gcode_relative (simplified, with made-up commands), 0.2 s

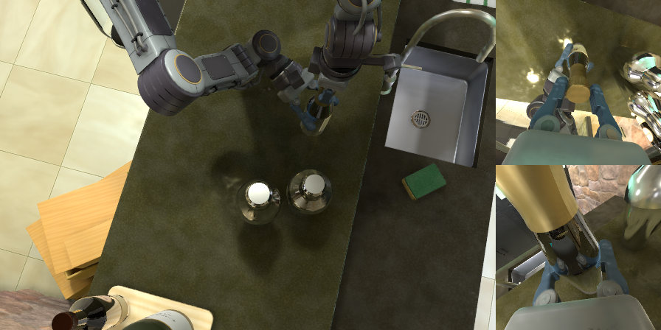R 334 97 138, 79 51 -34, 54 -84 0, 58. L 330 94 273, 0 -1 -100, 86 -51 0, 32. Base. Camera 615 -120 1053, -22 4 -97, 25 97 -1

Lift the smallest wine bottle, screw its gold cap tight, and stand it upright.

T1 G91 G1 X-0.5 Y-0.1 Z0.4 A-0.2 B0.4 C2.1 S49.1
T2 G91 G1 X0.0 Y0.0 Z0.0 A0.2 B-0.3 C-17.0 S0.4
